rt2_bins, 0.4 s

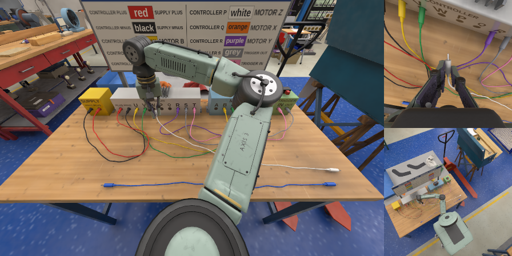R 681 162 113, 2 0 -100, 27 -96 0, 11. Base. Head 0 46. Camera 237 0 477, 69 0 -72, 0 -100 0

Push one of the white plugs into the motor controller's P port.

0 164 128 102 128 127 79 255 128 128 128 128 128
